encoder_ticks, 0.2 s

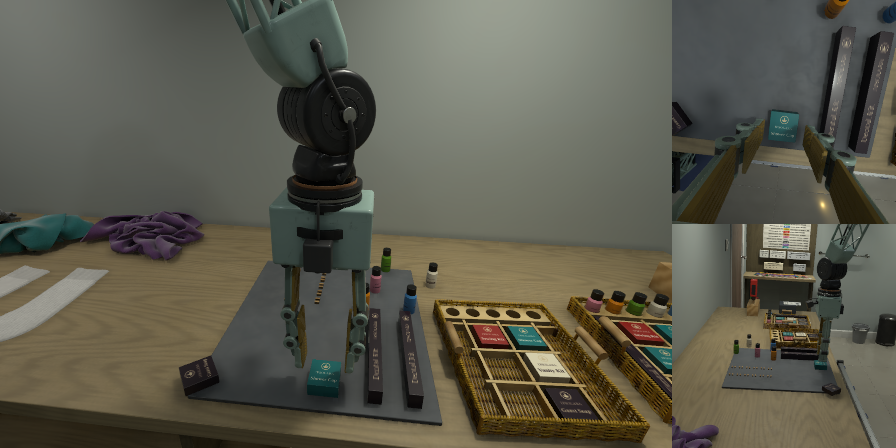R joints 55 32 122 0 26 -54, 390 -523 76, 1 -1 -100, -2 -100 1, 61. Torso joints 59. Base. Camera 7 -571 442, 92 9 -39, 10 -99 2
2679,2411,3431,2047,2343,1429,61,59,0,0,2048

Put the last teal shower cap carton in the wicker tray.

2680,2414,3425,2051,2354,1425,61,59,0,0,2048
